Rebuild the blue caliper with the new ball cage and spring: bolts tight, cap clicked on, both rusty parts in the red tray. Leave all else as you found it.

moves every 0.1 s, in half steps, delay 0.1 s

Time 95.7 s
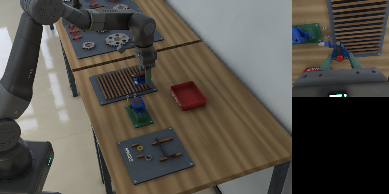C539 R493727556500600499466501594053e421627518

R503532516
R500520500
R498510498
R498502498
R498500498500500500514
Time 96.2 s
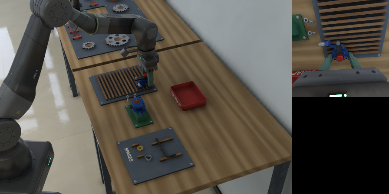C539 R494734560500600499466501594053e423630520

hold
hold
hold
hold
hold
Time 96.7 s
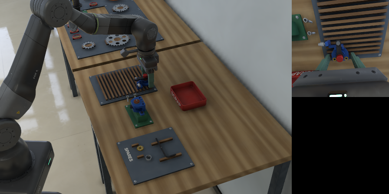C539 R494734560500600499466501594067e423630521

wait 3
R498476498
R498454498
R497436496
R496434489
R492448467
R485470440500500500466
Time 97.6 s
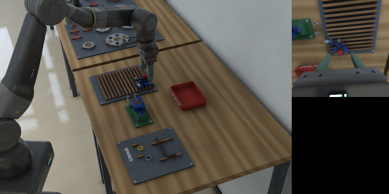C539 R493722559500600499466501594067e419626517

R482480418
R479482404
R478484398
R478484398
R478488398
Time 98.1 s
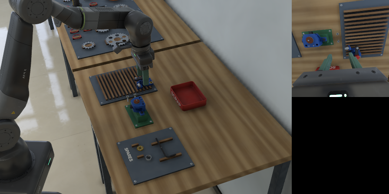C539 R489717537500600500466500594044e412617504

R479494402
R481504416
R485514438
R492522465
R496522487
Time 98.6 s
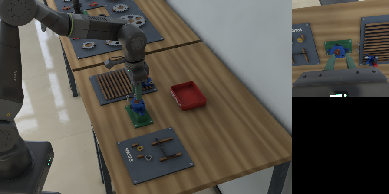C539 R484718514500600500466500594033e407612493

R497516496
R498510498
hold
hold
R498498500500500500467
